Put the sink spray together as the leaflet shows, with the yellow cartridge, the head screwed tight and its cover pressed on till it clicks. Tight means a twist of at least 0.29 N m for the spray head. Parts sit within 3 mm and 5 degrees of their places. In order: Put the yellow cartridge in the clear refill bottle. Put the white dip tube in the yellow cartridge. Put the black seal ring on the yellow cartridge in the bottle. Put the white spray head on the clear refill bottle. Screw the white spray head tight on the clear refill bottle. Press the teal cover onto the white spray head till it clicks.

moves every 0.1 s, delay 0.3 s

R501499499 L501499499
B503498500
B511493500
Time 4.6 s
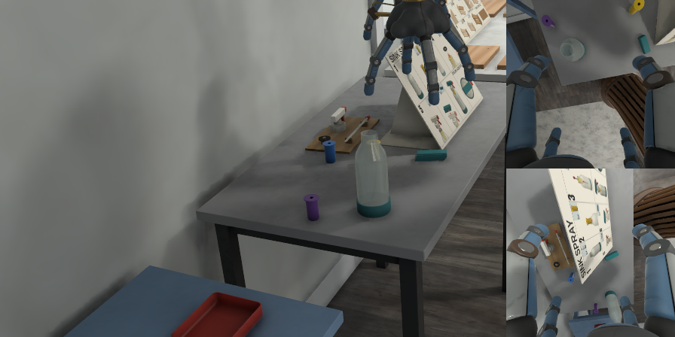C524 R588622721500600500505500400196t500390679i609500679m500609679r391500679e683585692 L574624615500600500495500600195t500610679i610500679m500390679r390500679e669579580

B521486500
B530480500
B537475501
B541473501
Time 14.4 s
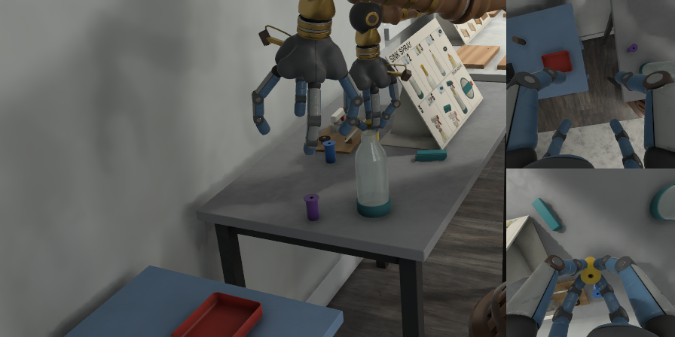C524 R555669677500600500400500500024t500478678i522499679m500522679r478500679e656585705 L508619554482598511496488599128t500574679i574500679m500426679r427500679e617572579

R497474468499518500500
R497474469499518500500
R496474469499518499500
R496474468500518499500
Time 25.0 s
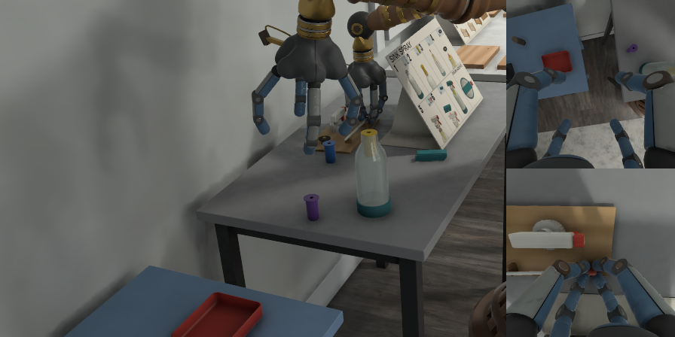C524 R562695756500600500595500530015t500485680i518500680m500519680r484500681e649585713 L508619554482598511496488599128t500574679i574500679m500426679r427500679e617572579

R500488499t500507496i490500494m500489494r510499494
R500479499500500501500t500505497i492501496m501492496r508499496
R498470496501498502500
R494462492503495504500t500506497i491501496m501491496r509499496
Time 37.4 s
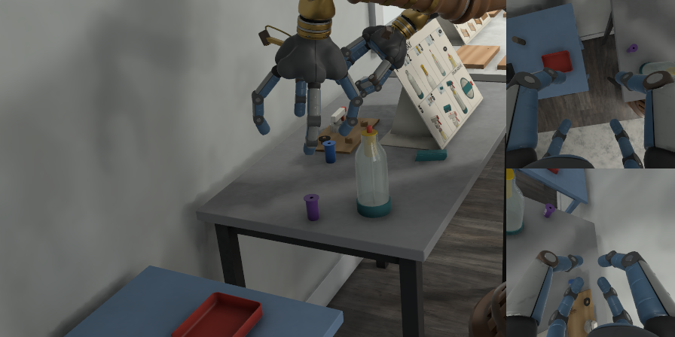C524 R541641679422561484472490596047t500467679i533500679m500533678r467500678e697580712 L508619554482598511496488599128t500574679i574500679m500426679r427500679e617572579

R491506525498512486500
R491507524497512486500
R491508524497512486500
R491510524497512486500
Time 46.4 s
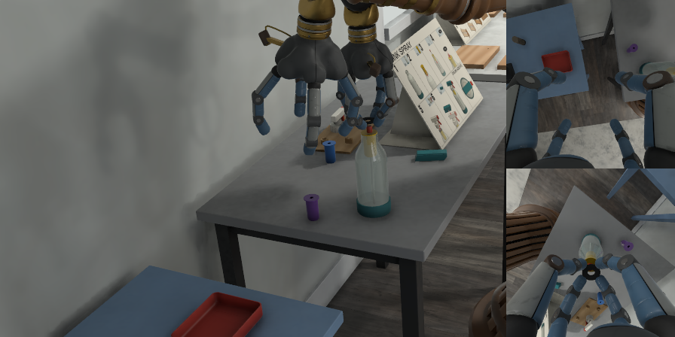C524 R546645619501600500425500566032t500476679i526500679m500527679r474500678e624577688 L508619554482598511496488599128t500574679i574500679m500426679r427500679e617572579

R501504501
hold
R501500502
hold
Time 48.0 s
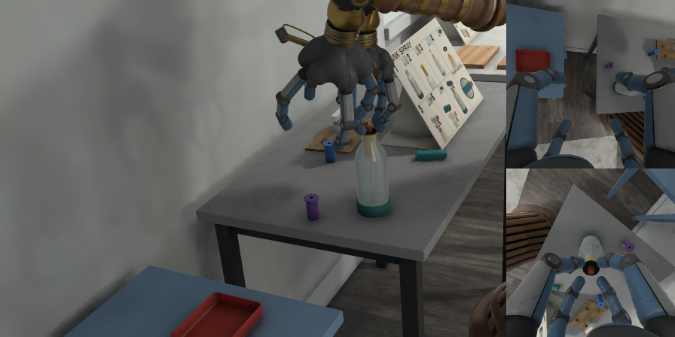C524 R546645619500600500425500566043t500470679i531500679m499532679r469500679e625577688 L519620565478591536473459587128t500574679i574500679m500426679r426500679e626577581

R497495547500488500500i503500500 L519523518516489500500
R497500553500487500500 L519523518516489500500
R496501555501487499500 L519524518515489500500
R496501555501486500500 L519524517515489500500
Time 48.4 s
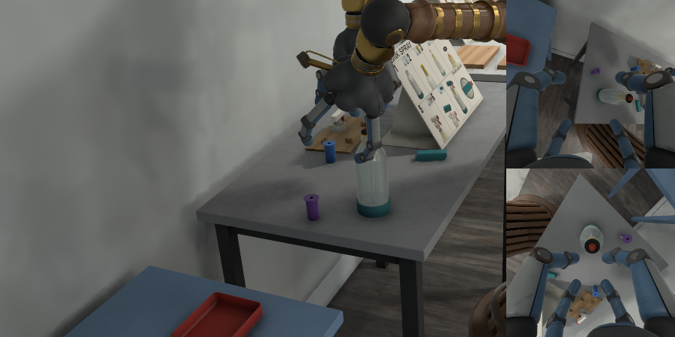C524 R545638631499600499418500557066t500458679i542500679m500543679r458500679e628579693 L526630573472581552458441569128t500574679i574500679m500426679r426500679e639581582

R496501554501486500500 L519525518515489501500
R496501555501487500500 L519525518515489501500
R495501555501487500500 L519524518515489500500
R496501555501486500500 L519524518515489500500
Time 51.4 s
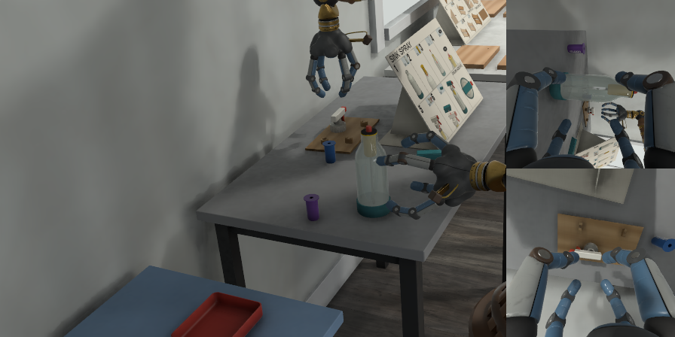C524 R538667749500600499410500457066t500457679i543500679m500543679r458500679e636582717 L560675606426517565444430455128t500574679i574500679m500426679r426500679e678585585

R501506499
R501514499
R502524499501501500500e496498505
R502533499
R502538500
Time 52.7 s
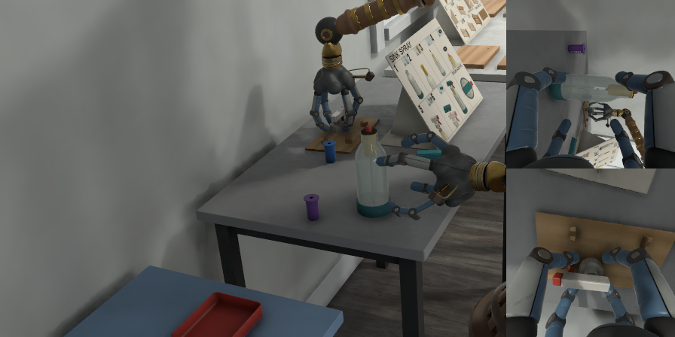C524 R538695749501600500409501458066t500457679i543500679m500543679r458500679e628579721 L560675606426517565444430455128t500574679i574500679m500426679r426500679e678585585

hold
hold
hold
hold
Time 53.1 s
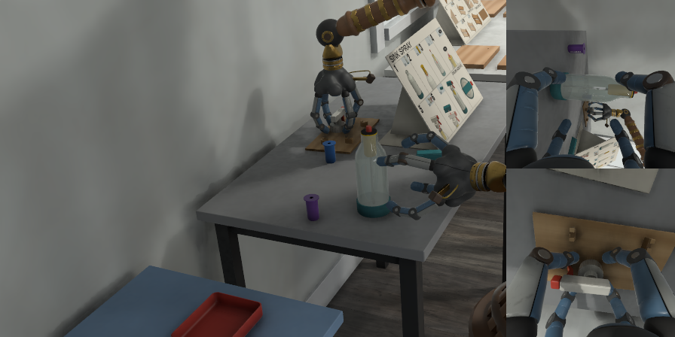C524 R539696749500600500409500458066t500457679i543500679m500543679r458500679e628579721 L560675606426517565444430455128t500574679i574500679m500426679r426500679e678585585

R501499499
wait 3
Rt500505500i495500500m500494500r504500500
hold
Rt500506500m500494500r504500500
Rt500505500i495500500m500494500r505500500
Rt500505500i495500500m500494500
Rt500505500i495500500m500494500r505500500
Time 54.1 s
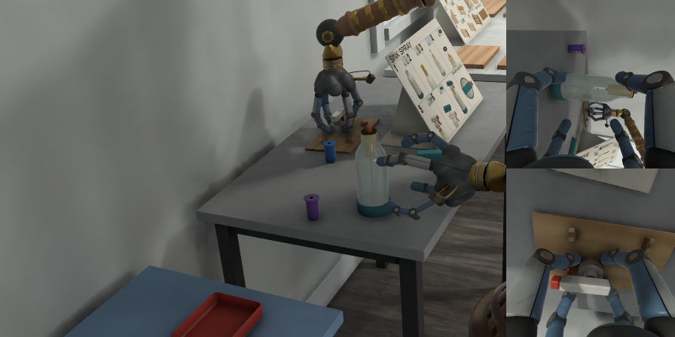C524 R539696749500600500409500458057t500462679i539500679m500538679r461500679e628579721 L560675606426517565444430455128t500574679i574500679m500426679r426500679e678585585

Rt500505500i495500500m500494499r505500500
Rt500505500i495500500m500494499r505500500
Rt500500499i495500500m500499499r500499500
Rt500500499i495500500r499500500
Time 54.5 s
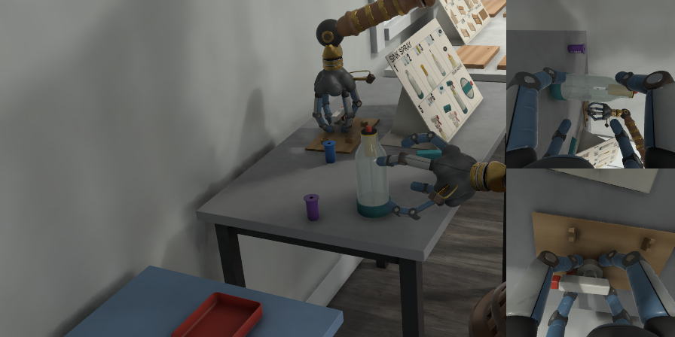C524 R539696749500600500409500458045t500468679i534500679m500532680r466500679e628579721 L560675606426517565444430455128t500574679i574500679m500426679r426500679e678585585

Rt500506498i495500498m499492497r507500498
Rt500515495i485500493m500481492r519500492
R501497500t500521490i476500486m500471485r529500485
R501494500t500522489i473500484m500469483r530500484
R501489499m499470483r529499484
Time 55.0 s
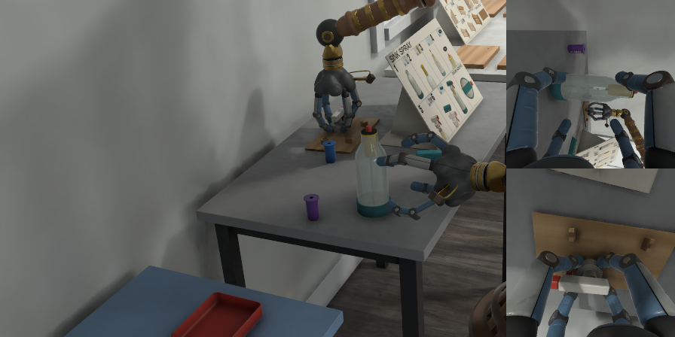C524 R539696749500600500409500458044t500468679i529500679m500531679r466500679e628579721 L560675606426517565444430455128t500574679i574500679m500426679r426500679e678585585

R500481498
R501472493500498500500
R502466486500495500500
R503464478500493500500
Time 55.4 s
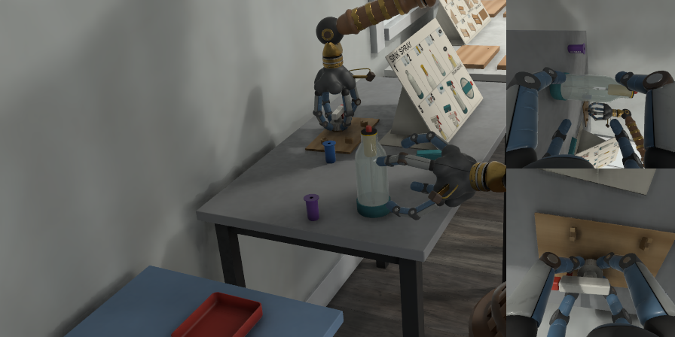C524 R539694749500600500409500458040t500471679i528500678m501530679r469501678e629580720 L560675606426517565444430455128t500574679i574500679m500426679r426500679e678585585

R503463471500490500500
R503462466500488499500
R503462464500487499500
R504465462499487499500
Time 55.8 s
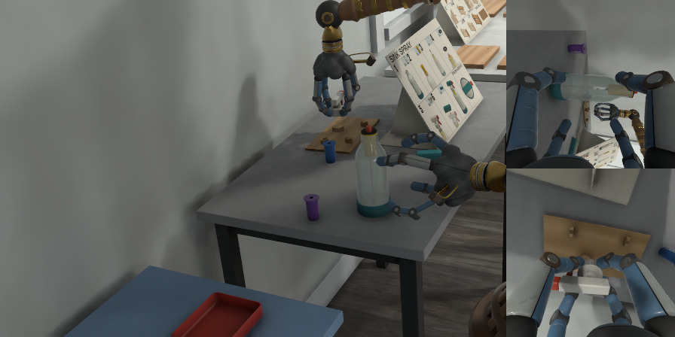C524 R539680743500600500412500452040t500471679i528500678m501530679r469501678e637582716 L560675606426517565444430455128t500574679i574500679m500426679r426500679e678585585

R504468459499486499500
R504472456500485500500
R505477453500483500500
R505481451499483499500
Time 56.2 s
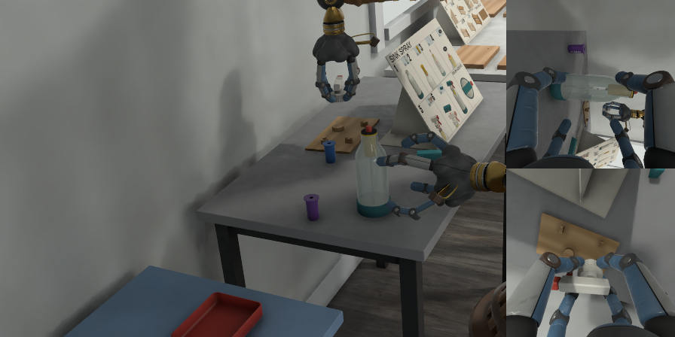C524 R540663727500600501423500436040t500471679i528500678m501530679r469501678e643584712 L560675606426517565445430455128t500574679i574500679m500426679r426500679e678585585

R505483451499483499500m498470484r529498484
R504483451499483499500
R504482451499483500500
R505482451500483500500
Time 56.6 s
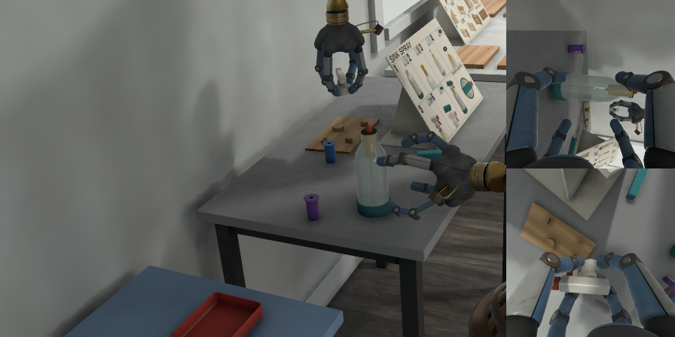C524 R541653707499600501440500420040t500471679i528500678m501530679r469501678e645584709 L560675606426517565445430455128t500574679i574500679m500426679r426500679e678585585

R505483451500483500500
R505483451499483499500
R505483451499483499500
R505483452499483500500
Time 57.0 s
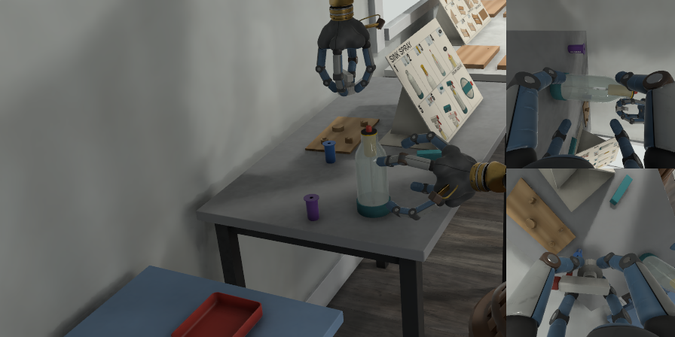C524 R542645685499600501464500407040t500470679i528500678m501530679r469501678e644584707 L560675606426517565444430455128t500574679i574500679m500426679r426500679e678585585

R505483452499482500500
R505482452499483500500
R505482452499483500500
R505483452500483500500
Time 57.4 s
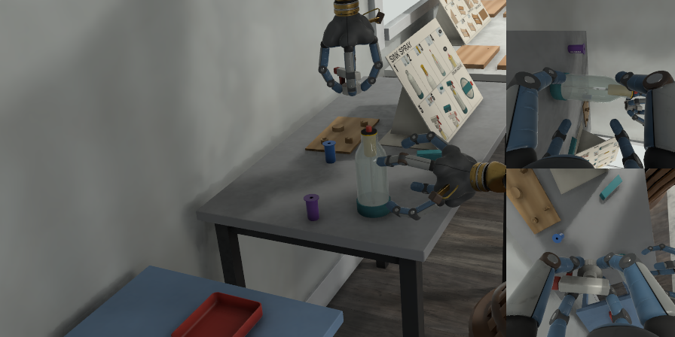C524 R543638663500600501489501401040t500470679i528500678m501530679r469501678e638583704 L560675606426517564444430455128t500574679i574500679m500426679r426500679e678585585

R505483452499483500500
R505483454499484500500
R505484457499485499500
R504486465499488499500
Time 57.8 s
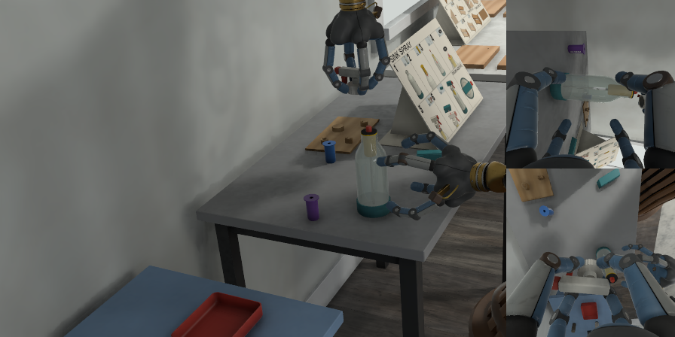C524 R544630641500600501516501401040t500470679i528500678m501530679r469501678e629580699 L560675606426517564444430455128t500574679i574500679m500426679r426500679e678585585

R503490477499491500500
R502495488499485500500
R502497496499469500500
R501499501499458500500
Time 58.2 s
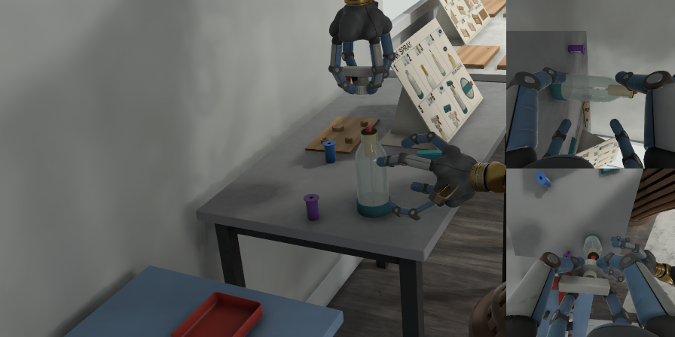C524 R545624622500600501538501407040t500470679i528500678m501530679r469501678e618575693 L560675606426517564444430455128t500574679i574500679m500426679r426500679e678585585

R501499502499456500500e490497510
R501499502499456500500
R501499502500455500500
R501499501500455500500
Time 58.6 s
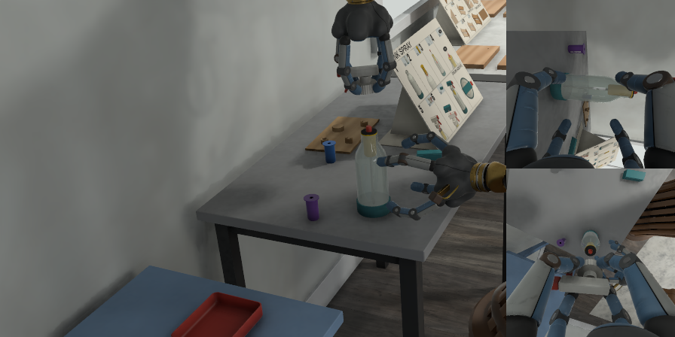C524 R545623618500600500573500432040t500470679i528500678m501530679r469501678e615574693 L560675606426517565444430455128t500574679i574500679m500426679r426500679e678585585

R501499501499456500500
R501499501499456500500
R501499501500455500500
R501499501500460500500e484492510
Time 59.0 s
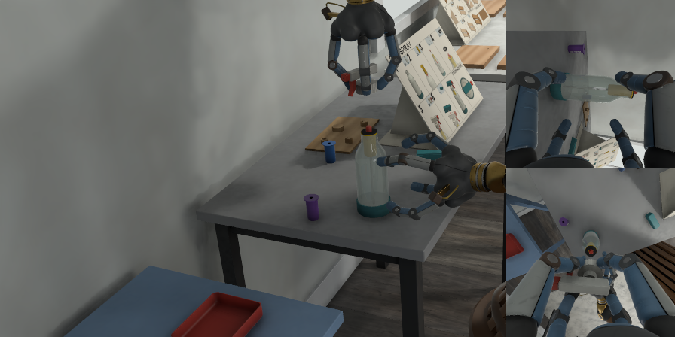C524 R545623619500600500600500494040t500470679i528500678m501530679r469501678e611572697 L560675606426517565444430455128t500574679i574500679m500426679r426500679e678585585

R500498502500471500500e480489514
R501499502500483500500e482490513
hold
R501499501499499499500i474501485m497470484r529498484
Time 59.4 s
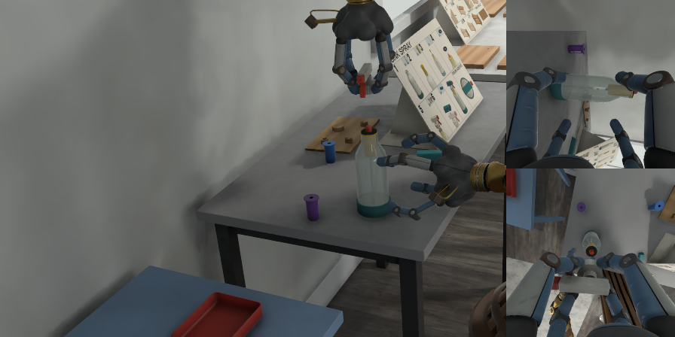C524 R545623618500600500582500557040t500470679i528500678m501530679r469501678e606570701 L560675606426517565444430455128t500574679i574500679m500426679r426500679e678585585

hold
hold
hold
hold
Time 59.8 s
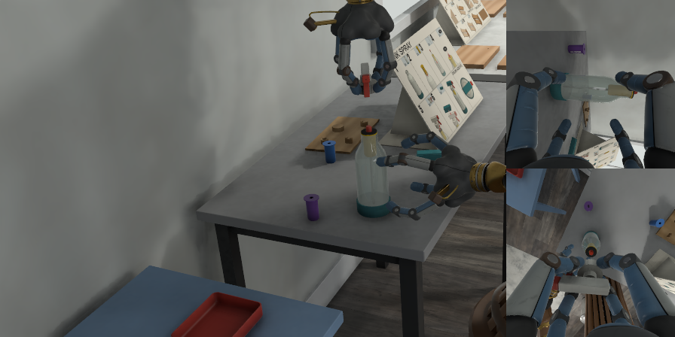C524 R545623619500600500572500569040t500470679i528500678m500530679r469501678e602568705 L560675606426517565444430455128t500574679i574500679m500426679r426500679e678585585

R501499503
hold
hold
hold
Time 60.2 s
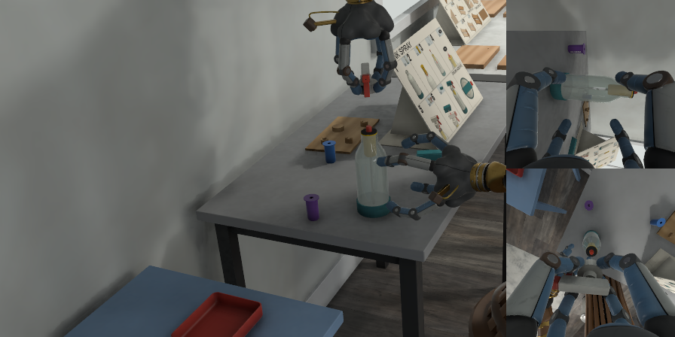C524 R545623619500600500572500569040t500470679i528501678m500530679r469500679e602568705 L560675606426517565444430455128t500574679i574500679m500426679r426500679e678585585

R501506501e495496503 L498500503
R501514501e491494507 L494502506
R500523502500500501500e489493509 L488504511
R500530502e487492509 L483505515
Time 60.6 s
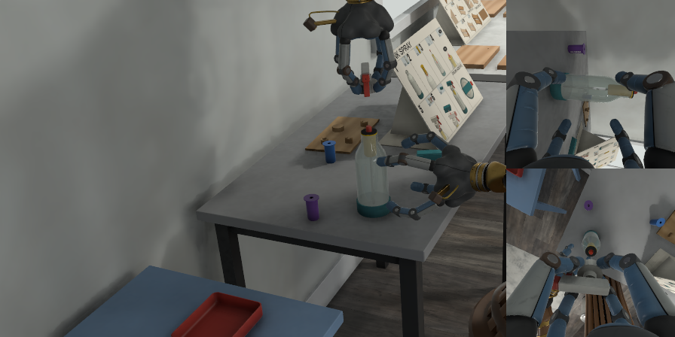C524 R545623619500600500572500569040t500470679i528501678m500530679r469500679e602568705 L560675606426517565444430455128t500574679i574500679m500426679r426500679e678585585

R500532503e490493506 L480505518
R501530502e497498501 L480505518
R502524501 L483504516
R502518501 L487503513
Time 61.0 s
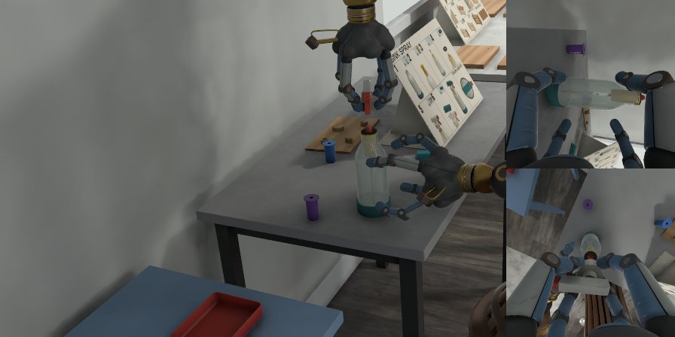C524 R545635619500600501572500569040t500470679i528501678m500530679r469500679e598565709 L554677611426517565445430454128t500574679i574500679m500426679r426500679e672586585

R502514501 L492501509
R502511501 L495500505
R501508501 L499500503
R501505500t499521489i474500485m499471484
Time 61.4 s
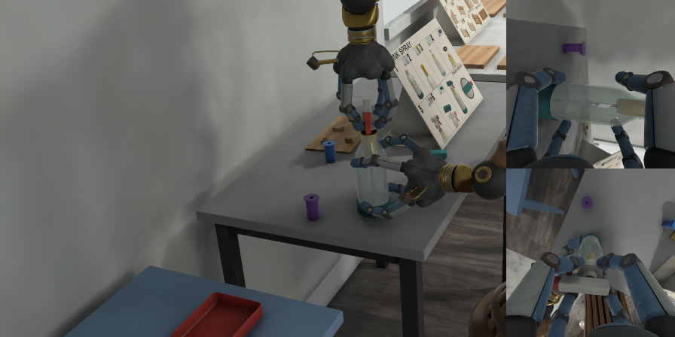C524 R545645619500600500572500569040t500470679i528501678m500530679r469500679e598565709 L546679618426517565445430454128t500574679i574500679m500426679r426500679e663585585

hold
hold
hold
hold
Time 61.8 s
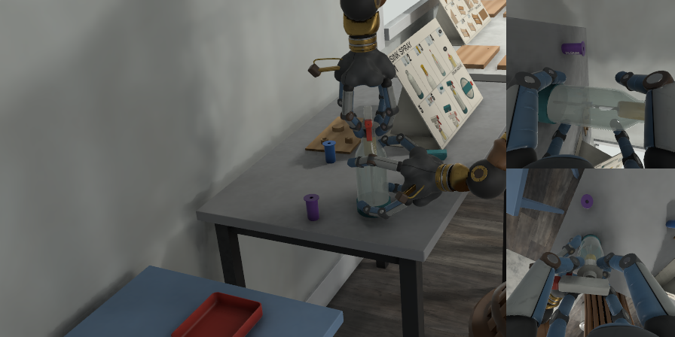C524 R545649619500600500572500569040t500470679i528501678m500530679r469500679e599565708 L545679619426517565444430455128t500574679i574500679m500426679r426500679e662585585

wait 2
L501499501
hold
Rt499521489r530499483
hold
Lt500497500i497500500m500503500r503500500
R501501501 Lt500495500i495500500m500505500r505500500
R501502501 Lt500495500
R501503501 Lt500495500i495500500m500505500r505500500
R501503501500503500500 Lt500495500i495500500m500505500r505500500
R501502501500522500500 Lt500495500i495500500m500505500r505500500
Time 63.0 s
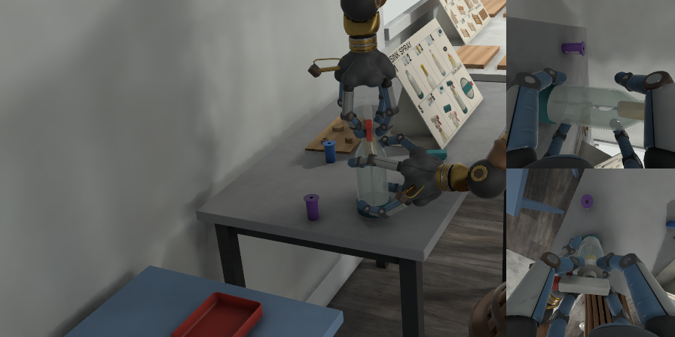C524 R545649619500600500572500569040t500471679i528501678m500530679r469501678e599565708 L546679619426517565444430455123t500571679i572500679m500428679r429500679e662585585

R501502500500542500500 Lt500495500i495500500m500505500r505500500
R502503500500551500500 Lt500495500i495500500m500505500r505500500
R501502501500552500500 Lt500495500i495500500m500505500r505500500
R501502501500552500500 Lt500495500i500500499m500501500r505500500
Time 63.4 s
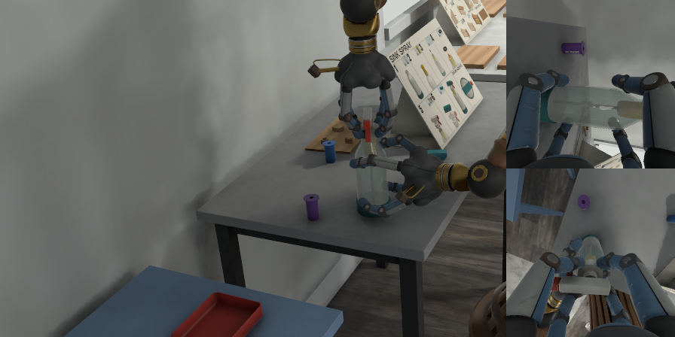C524 R545649620500600500581500558040t500471679i528500678m501530679r469501678e600566707 L546679619426517565444430455111t500565679i566500679m500434679r434500679e662585585

R501503501501553501500 Lt500499500i501500500r505500500
R501502501501553501500 Lt500495499i493500499m500507499r506500499
R501502501500552500500 Lt500487497i480499496m500519496r517500496
R501503501500551500500 Lt500479494i469499492m501530492r527500492
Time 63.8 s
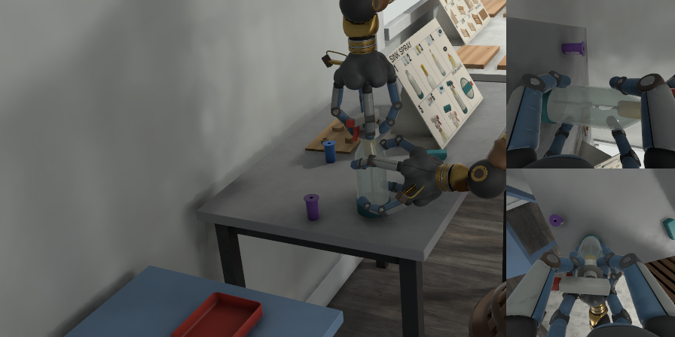C524 R545650619500600499599500484040t500471679i528500678m501530679r469501678e607571703 L546679619426517565444430455104t500560679i563500679m500437679r439500679e662585585

R501502501500550501500 Lt500478493i469498491m502531491r529501491
R500502502500550501500 Lt500479494i472496492r527503492
R500502502500550500500 Lm504529492r527504492
R500502502500550500500 Li474494493m505529492r527505492
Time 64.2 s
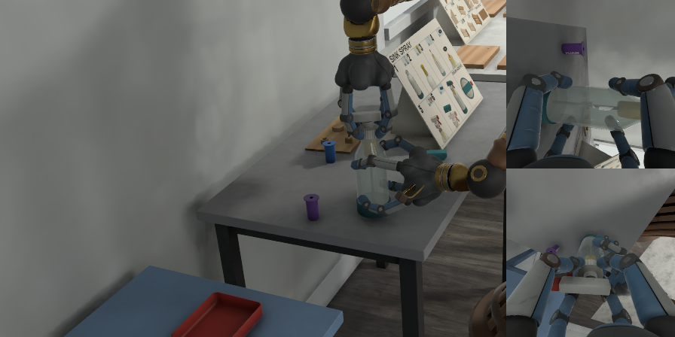C524 R545650619500600500558500418040t500471679i529500678m501530679r469502678e613573699 L545679619426517565444430455098t500558679i559502678m498441678r443498678e662585585

R500502502500550501500 Lr526506492
R500502502500550501500
R500502502500550500500t499520490i474501486m496471485r529497484 Li474493493m506529492r526507492
R500502502500550500500
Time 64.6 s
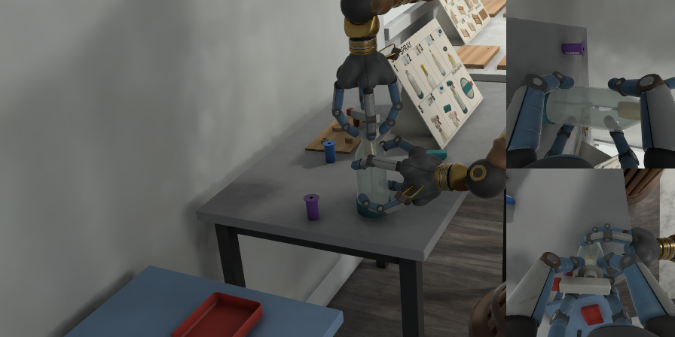C524 R545650619500600500486500401040t500471679i529500678m502530679r470502678e617575695 L545679619426518565444430455096t500557678i557503678m497441678r444497678e662585585

R500502502500550501500 Li474492493
R500502502500551501500
R500502502500551501500 Li474491493m507529492r527508492
R500502503500550501500e501500497
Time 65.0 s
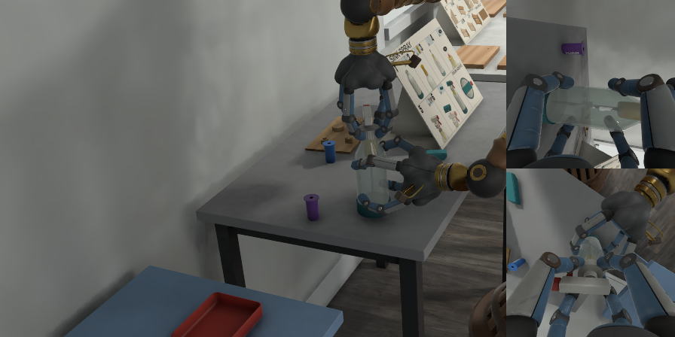C524 R545650619500600500421500438040t500471679i529500678m501530679r470501678e620576692 L545679619426518565444430455096t500557678i557503678m497441678r444498678e662585585

R500502503500550500500 Li474490493r527509492
R500502503500550500500t499520489i474502485m496470484r529497484
R500502502500550501500 Li474489492m508529491r527510491
R501502503500550501500
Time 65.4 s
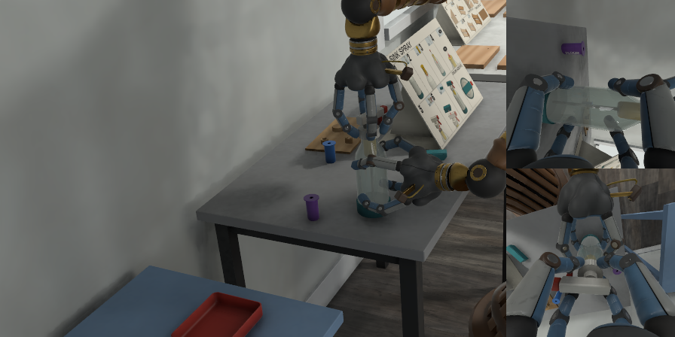C524 R545650619500600500400500510040t500471679i529500678m501530679r469501678e622576690 L545679619426518565444430455096t500557678i557503678m497441678r444498678e662585585

R501502503500550500500
R501502502500550500500 Li474488492m509529492r527511491
R501502502500549501500
R501502502500548501500
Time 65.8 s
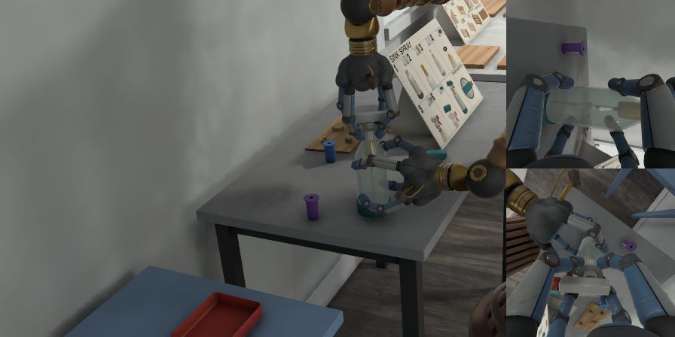C524 R545650619500600500435500576040t500470679i529500678m501529679r469500678e624577688 L545679619426518565444430455096t500557678i557503678m497441678r444498678e662585585

R501502502500547500500 Li474487492m510529492r527512491
R501502502500547500500
R501502502500541500500t499521490
R501502502500530500500 Li474486492m511529492r527513491
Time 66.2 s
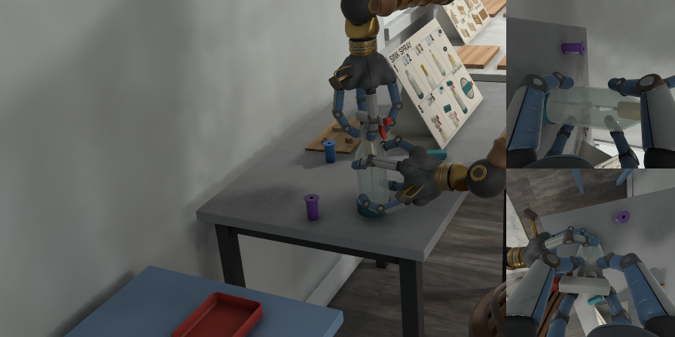C524 R545650619500600500504500600040t500470678i528501678m500530679r469500678e625577686 L545679619426518565444430455096t500557678i557503678m497441678r444498678e662585585

R501502502501518501500
hold
R501502501500502500500 Li474485492m512529492r527514491
hold
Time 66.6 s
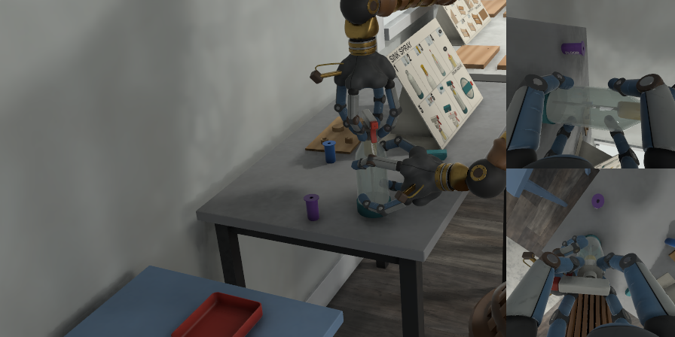C524 R545650619500600499559500580040t500471679i528501678m500530679r469500678e627577685 L545679619426518565444430455096t500557678i557502678m497441678r444498678e662585585

Rt499519491i477501488m497473486r526498486
R500501502t500508496i489500495m499487495r512499495
R501500502t500499500i500500501m500500501r501500500 Li474484492m513529492r527515491
R501498502t500499500i501500500m500501500r499500500
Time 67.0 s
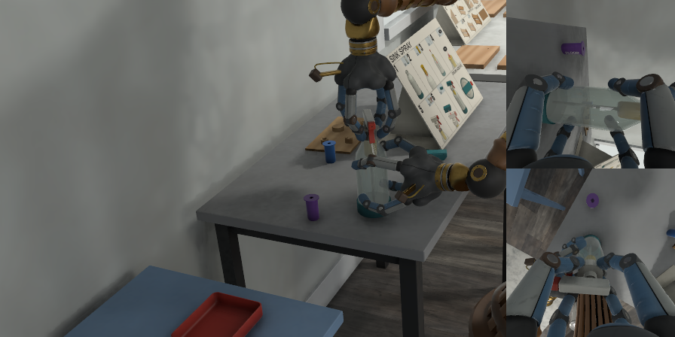C524 R545650619500600500564500576040t500470679i528501678m500530679r469500678e627577684 L545679619426518565444430455096t500557678i557502678m497441678r444498678e662585585

R501495501t500499500i501500500m500502500r499500500
R501488501t500499499i502500499m500502499r499500499 Li474483491m514529491r527516490
R501480501t500497499i503500499m500503499r497500499
R501475501t500490500i510500500m500509500r490500500
R502472500t500491500m500509500r492500500 Li473482491r526517490
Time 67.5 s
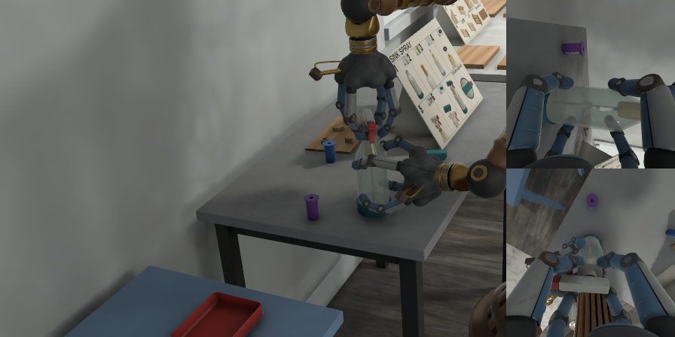C524 R545649619500600500565500576045t500468679i531500679m500532680r466500679e627577684 L545679619426518565444430455096t500557678i557502678m497441678r444499678e662585585

R502476500i508500501
R501483500500499500500r499500500
R500491501500485500500
R501497501501465499500 Lm516529491r526517491
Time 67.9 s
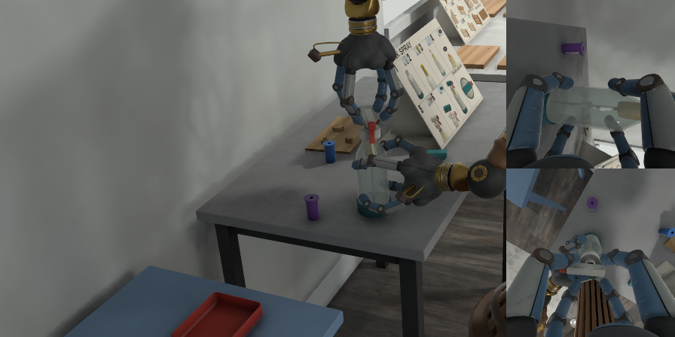C524 R546638619499600500565501576062t500459679i539500678m500540679r459500678e627577685 L545679619426517565445430455096t500557678i557502678m497441678r444499678e662585585

R501500501501453500500
R501499501500451500500e492499506
R502499501500451500500
R501500502500451500500
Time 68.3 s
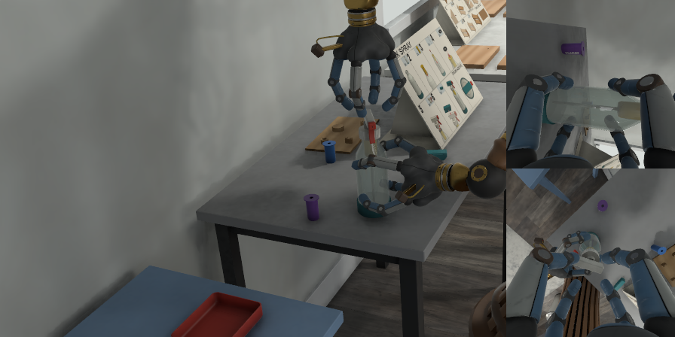C524 R546635619500600500534500594064t500458678i541500679m500542679r458500678e626577685 L545679619426517565445430455096t500557678i557502678m497441678r444499678e662585585

R501500501500451499500
R501499501500452499500
R501499501500452500500 Lm517529491
R501499501500451500500
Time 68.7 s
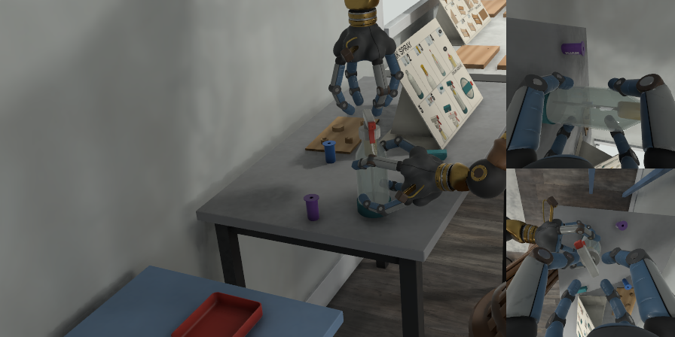C524 R546635619499600500459499591064t500458678i541500679m500542679r458500678e624577687 L545679619426517565445430455096t500557678i557502678m498441678r444499678e662585585

R501499501500451500500
R501499501500451500500
R500499501500451500500
R501500501500452499500e489497507
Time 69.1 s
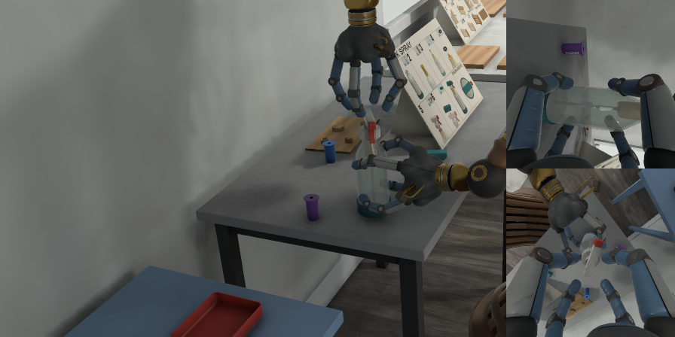C524 R546635619500600500408500538064t500458678i541500679m500542679r458500678e622576689 L545679619426517565445430455096t500557678i557502678m498441678r444499678e662585585

R501500501500452499500
R501499502500451500500
R501499501500451500500
R501499501500451500500
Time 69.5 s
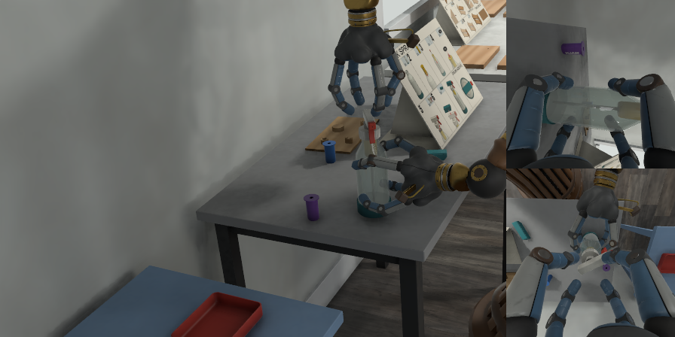C524 R546635619500600500407500464064t500458678i541500679m500542679r458500678e619576692 L545679619426517565445430455096t500557678i557502678m498441678r444499678e662585585

R501499501500451500500
R501499501500452500500
R501499500500452500500
R501500501500450500500e486494508
